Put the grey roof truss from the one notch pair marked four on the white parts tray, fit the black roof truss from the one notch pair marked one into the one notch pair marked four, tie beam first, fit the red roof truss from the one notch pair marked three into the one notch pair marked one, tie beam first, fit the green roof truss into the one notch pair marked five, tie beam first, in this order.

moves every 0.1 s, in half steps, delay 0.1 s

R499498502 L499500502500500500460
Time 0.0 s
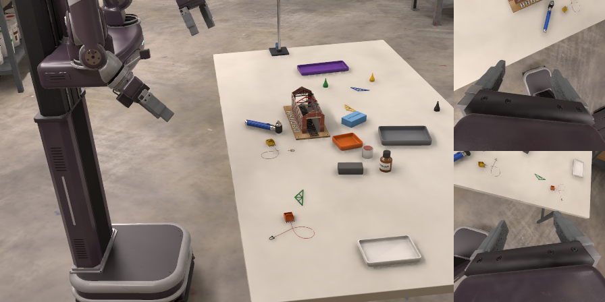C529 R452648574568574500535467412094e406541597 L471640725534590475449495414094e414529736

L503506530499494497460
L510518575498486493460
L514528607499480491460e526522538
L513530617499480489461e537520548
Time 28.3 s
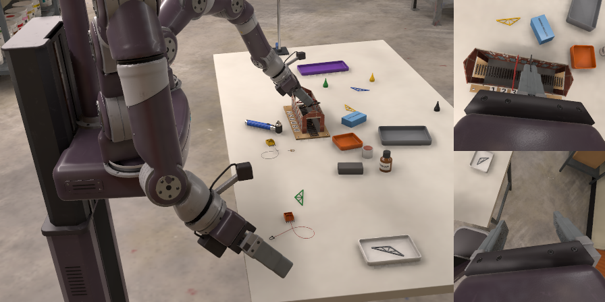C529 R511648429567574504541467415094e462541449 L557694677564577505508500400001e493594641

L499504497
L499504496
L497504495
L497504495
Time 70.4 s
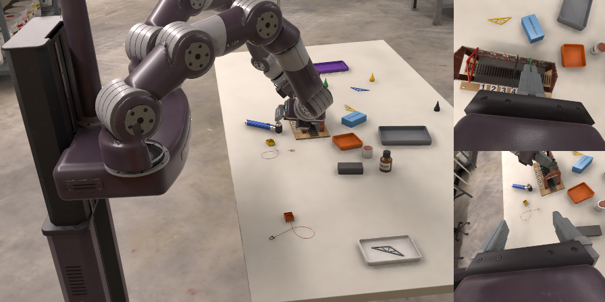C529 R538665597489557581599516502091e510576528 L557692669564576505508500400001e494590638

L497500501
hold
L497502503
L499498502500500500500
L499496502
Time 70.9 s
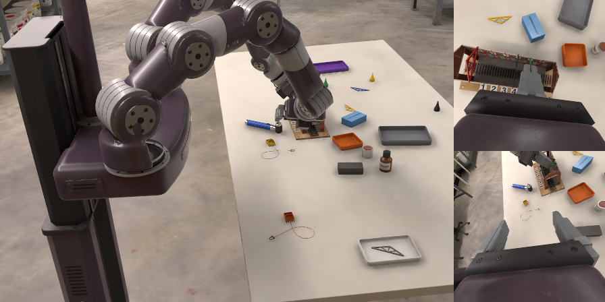C529 R538665597489557581599516502091e510576528 L557693670564577505508500400001e494590638

L499498502
L498500499
L499502497
hold
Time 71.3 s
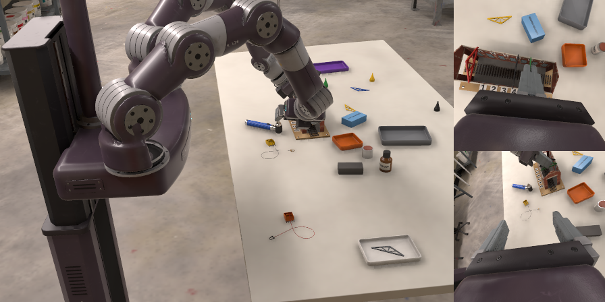C529 R538665597489557581599516502091e510576528 L557693670564576505508500400001e494591638

hold
hold
L499498497500500500500
hold
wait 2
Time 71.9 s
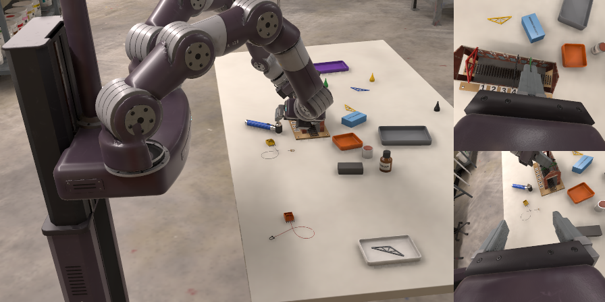C529 R538665597489557581599516502091e510576528 L557693670564576505508500400001e494591638

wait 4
L499496497500500500514
hold
hold
hold
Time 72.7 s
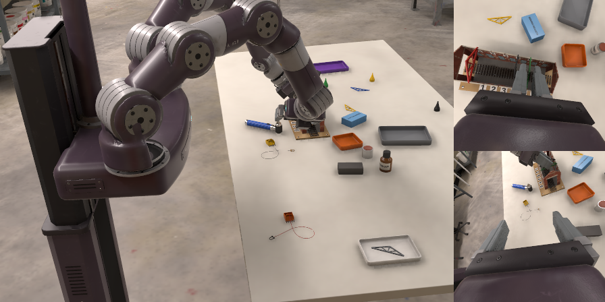C529 R538665597489557581599516502091e510576528 L557693670564576505508500400015e494590638

L496492499
L497474497
L497454497
L490440497
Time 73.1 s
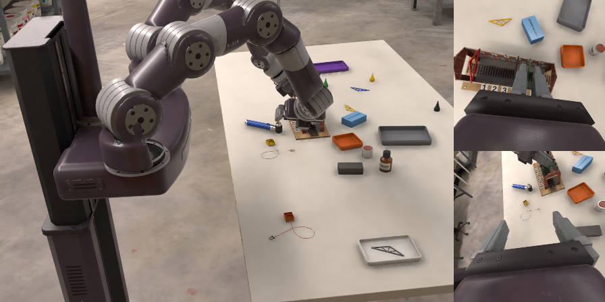C529 R538665597489557581599516502091e510576528 L557689670564576505508500400015e494589638

L480434496500500500535
L468426496
L459426495
L470438495
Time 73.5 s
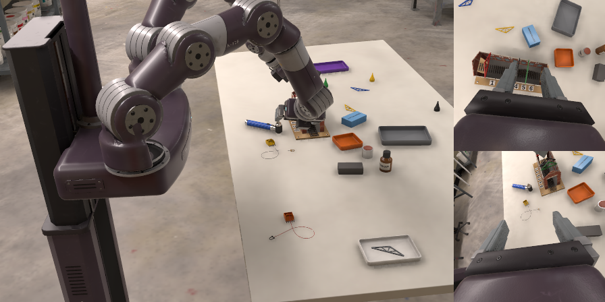C529 R538665597489557581599516502091e510576528 L553675669565576506508500400050e490576636

L484458497
L494478498
hold
hold
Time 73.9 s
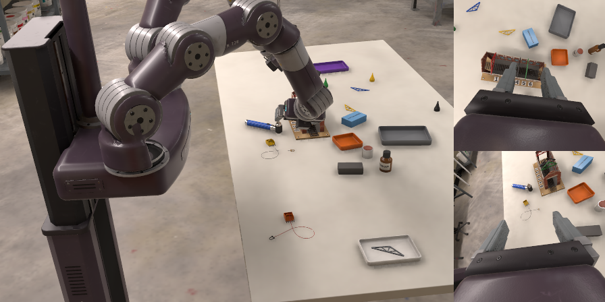C529 R538665597489557581599516502091e510576528 L550668669564576505508500400050e486568634

hold
hold
hold
hold
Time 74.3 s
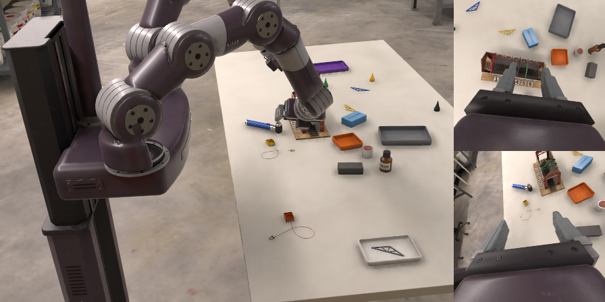C529 R538665597489557581599516502091e510576528 L550668669564576505508500400050e486568634

hold
hold
hold
hold
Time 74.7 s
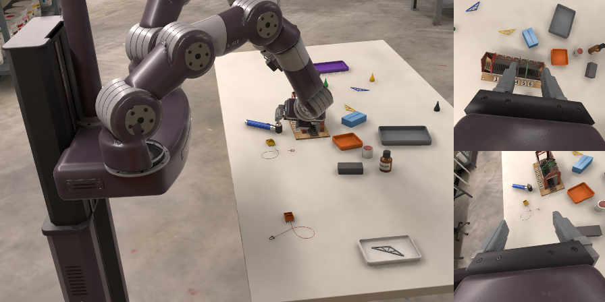C529 R538665597489557581599516502091e510576528 L550668669564576505508500400050e486568634

done
